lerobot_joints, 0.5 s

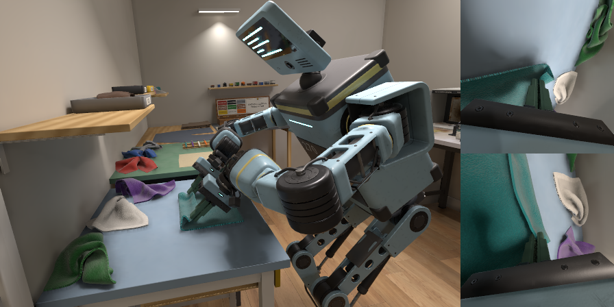R joints 100 40 -85 123 -155 72 -6, 551 -96 792, 71 22 -67, 69 0 73, 3. L joints 108 35 -93 121 26 -80 1, 550 89 791, 72 -11 -69, 69 0 72, 2. Torso joints 308. Base. Camera 570 818 1162, -18 -95 -25, -98 19 -5
{"right_j1.pos": 100.3, "right_j2.pos": 39.8, "right_j3.pos": -85.3, "right_j4.pos": 123.0, "right_j5.pos": -155.4, "right_j6.pos": 72.5, "right_j7.pos": -6.2, "right_grip.pos": 3, "left_j1.pos": 107.7, "left_j2.pos": 34.7, "left_j3.pos": -93.2, "left_j4.pos": 121.5, "left_j5.pos": 26.2, "left_j6.pos": -79.7, "left_j7.pos": 0.9, "left_grip.pos": 2, "t1.pos": 308.2, "forward.pos": 0.0, "left.pos": 0.0, "turn_left.pos": 0.0}

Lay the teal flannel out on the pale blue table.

{"right_j1.pos": 99.9, "right_j2.pos": 39.9, "right_j3.pos": -85.6, "right_j4.pos": 123.9, "right_j5.pos": -156.1, "right_j6.pos": 73.3, "right_j7.pos": -5.8, "right_grip.pos": 5, "left_j1.pos": 107.3, "left_j2.pos": 34.7, "left_j3.pos": -93.3, "left_j4.pos": 122.4, "left_j5.pos": 25.4, "left_j6.pos": -80.6, "left_j7.pos": 1.7, "left_grip.pos": 0, "t1.pos": 308.3, "forward.pos": 0.0, "left.pos": 0.0, "turn_left.pos": 0.0}
